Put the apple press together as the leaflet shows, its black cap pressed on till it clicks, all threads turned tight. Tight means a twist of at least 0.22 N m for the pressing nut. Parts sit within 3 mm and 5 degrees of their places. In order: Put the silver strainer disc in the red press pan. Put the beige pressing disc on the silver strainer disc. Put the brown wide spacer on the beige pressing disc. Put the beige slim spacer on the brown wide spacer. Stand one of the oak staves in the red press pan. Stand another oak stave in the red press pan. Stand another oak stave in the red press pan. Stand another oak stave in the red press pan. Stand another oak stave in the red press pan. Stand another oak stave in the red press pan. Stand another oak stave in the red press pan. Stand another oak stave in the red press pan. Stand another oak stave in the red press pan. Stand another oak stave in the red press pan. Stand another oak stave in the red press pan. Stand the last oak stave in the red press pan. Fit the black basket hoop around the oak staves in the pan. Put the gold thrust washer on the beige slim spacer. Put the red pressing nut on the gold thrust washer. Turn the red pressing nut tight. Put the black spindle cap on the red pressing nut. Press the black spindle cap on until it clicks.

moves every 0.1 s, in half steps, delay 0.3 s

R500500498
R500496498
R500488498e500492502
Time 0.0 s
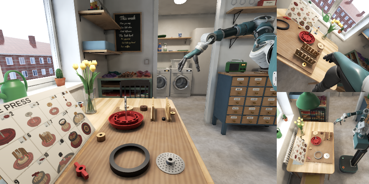C514 R583520473500600501401500513096t515488623i521606624m504606625r487607622l472604602e687453469

R501476496e500478502
R499466496e500466502
R498458498e500462502
R500448498e502462500
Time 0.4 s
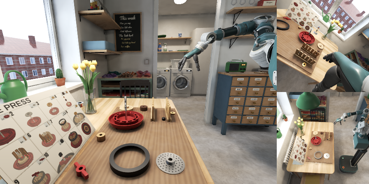C514 R583517473500600500401500513096t515488623i521606624m504606625r487607622l472604602e687451469

R500448498e504462501
R500454498e502462502
R500456498e502462502
R500460498e500462502
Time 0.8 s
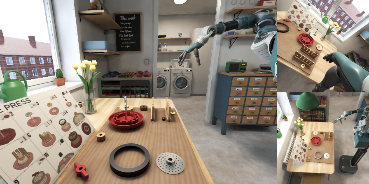C514 R583507473500600501401500513096t515488623i521606624m504606625r487607622l472604602e687442469

R501460496e500462502
R501458496e500460502
R501456496e500460502
R500456498e500460502
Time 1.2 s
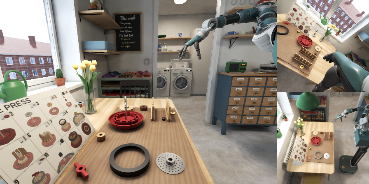C514 R583499473500600501401500513096t515488623i521606624m504606625r487607622l472604602e688436469

R500456498e500460502
R498458498e500460502
R498460498e500462502
R500460498e500464502
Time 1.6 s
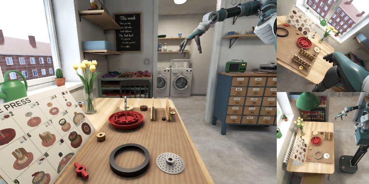C514 R583489473500600501401500513096t515488623i521606624m504606625r487607622l472604602e688426469

R501458496e502464502
R501460496e502462502
R501460496e500462502
R500462498e500462502
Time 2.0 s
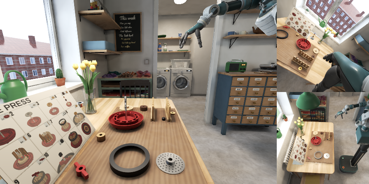C514 R583479473500600500401500513096t515488623i521606624m504606625r487607622l472604602e688415469

R500468498e497462504
R498480498e497474504
hold
R501500496
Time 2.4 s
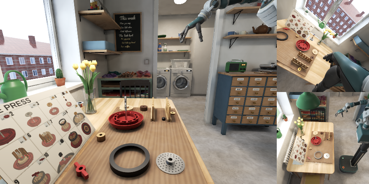C514 R583472473501600500401500513096t515488623i521606624m504606625r487607622l472604602e687406469

hold
hold
hold
B501500499
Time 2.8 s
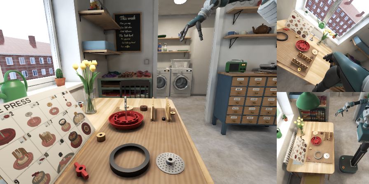C514 R583471473500600500401500513096t515488623i521606624m504606625r487607622l472604602e687405469

B507500496
R498498498 B517500491
B528500485
B538501480
B546501476
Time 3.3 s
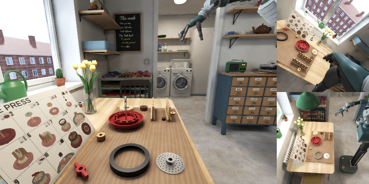C514 R583471474500600501401500513096t515488623i521606624m504606625r487607622l472604602e685405469

B551500473
B554500472
B553500472
B550500473
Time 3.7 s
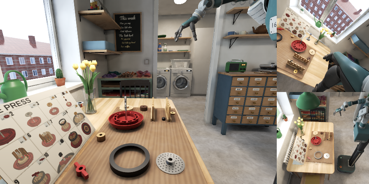C514 R574471479500600500402500519096t515488623i521606624m504606625r487607622l472604602e677405469

B545500476
B538500479
B529500484
B518500490
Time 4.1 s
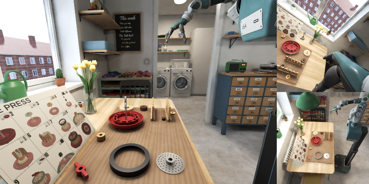C514 R559471490501600500404500528096t515488623i521606624m504606625r487607622l472604602e661405470

hold
hold
hold
hold
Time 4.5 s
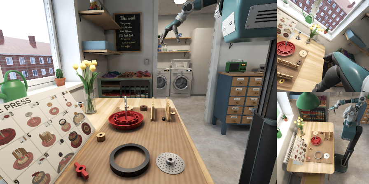C514 R553471496501600500405501532096t515488623i521606624m504606625r487607622l472604602e656405471

hold
hold
hold
hold
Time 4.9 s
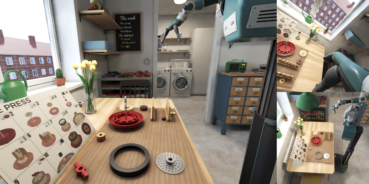C514 R555471495500600500405500532096t515488623i521606624m504606625r487607622l472604602e656405471

hold
hold
Rr500499500
Ri501500500m501500500r500480501l501492504
